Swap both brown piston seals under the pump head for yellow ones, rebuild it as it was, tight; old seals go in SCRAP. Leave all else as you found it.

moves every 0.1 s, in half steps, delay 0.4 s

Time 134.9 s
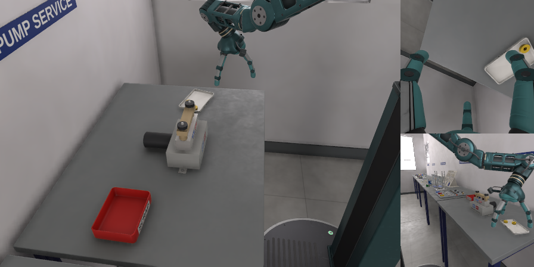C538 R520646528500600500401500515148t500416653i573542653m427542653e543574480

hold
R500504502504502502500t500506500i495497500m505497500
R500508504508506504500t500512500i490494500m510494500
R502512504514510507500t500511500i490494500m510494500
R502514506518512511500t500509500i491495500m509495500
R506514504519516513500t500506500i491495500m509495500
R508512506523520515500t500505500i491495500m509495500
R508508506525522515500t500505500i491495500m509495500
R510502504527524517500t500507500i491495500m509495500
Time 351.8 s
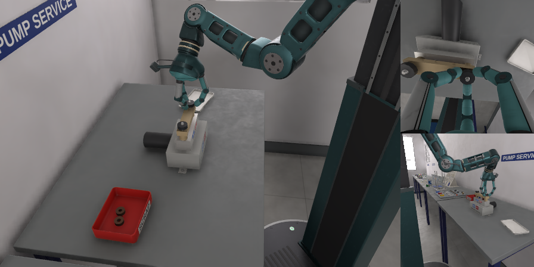C538 R484635462500600500551500586026t500479653i518510653m481511653e544587438

Ri456475452
hold
Rt500538470
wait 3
R504498501500520500500
R504498501500554500500
R504498501500578500500
R503498500500586500500
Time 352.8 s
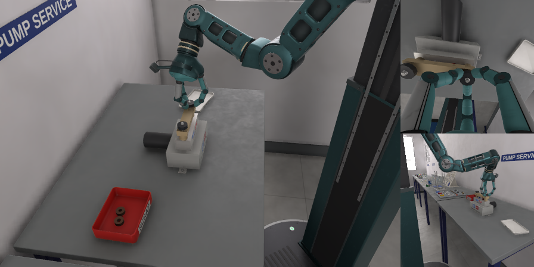C538 R484635462500600500551500586020t500483651i515509651m482511651e544587437

R504498498502588501500
R504498498500588503500
R502498497500588503500
R502498497500588500500
R501496496502568501500
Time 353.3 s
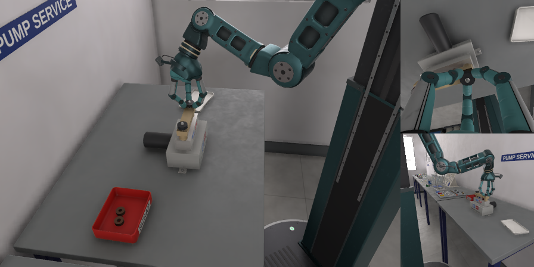C538 R484635463501600500589499546020t500483651i515509651m482511651e550591433

R501496496502534501500
hold
hold
Rt500530480i463479468m539477467
Rt500511495i485492492m516491492
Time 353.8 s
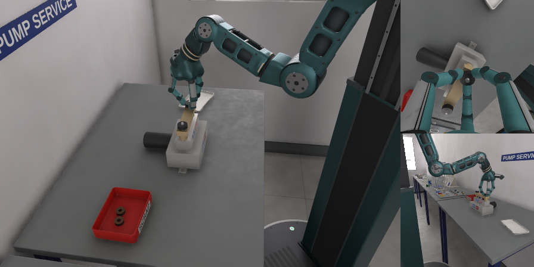C538 R484635463500600500598500478020t500483651i515509651m482511651e555594426

Rt500499500i500500501m500500501
Rt500499500i501500500m499500500
Rt500499499i500500499m499501499
Rt500499499i500500499m499501499
Rt500496500i504502499m496502500
Rt500493501i506503500m495503501
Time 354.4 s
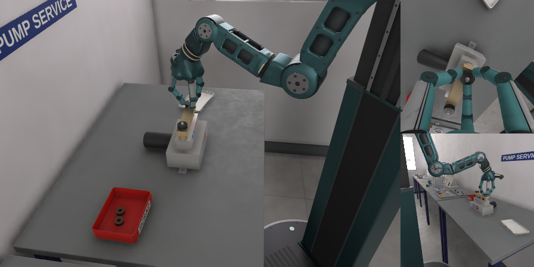C538 R484635463500600500597500477025t500481652i517510653m481511652e556594425

R501500498i506504500m497502501
Ri503502501
R500500500500494500500
R500500500500466500500
R500500500500434500500
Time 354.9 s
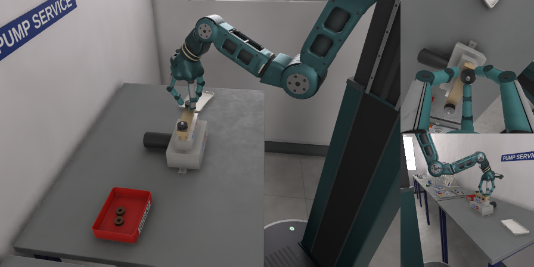C538 R484635462500600500597500477036t500475652i522513652m476514652e556594425

R500500503500416500500
R499500502500414500500
R499500502500414500500
R499498502500414500500
R500498500498414499500
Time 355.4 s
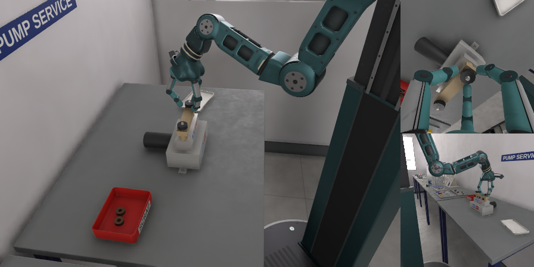C538 R484635462500600500600500509039t500473652i524514653m476514652e555594427

R500500500498420499500
R499500502499450502500
R499500502499480502500
hold
R501498498
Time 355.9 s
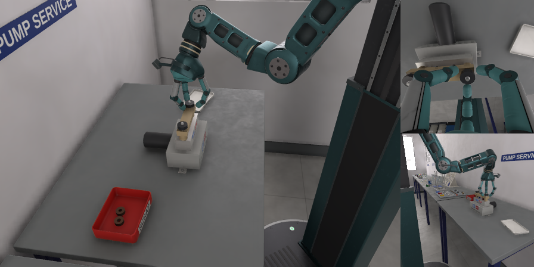C538 R484635462501600500563499577039t500473652i524514653m476514652e548590435

hold
Rt500502501i497498500m502499500
Rt500504501i495497500m504497500
Rt500504500i495497500
Rt500506500i495497500m504497500
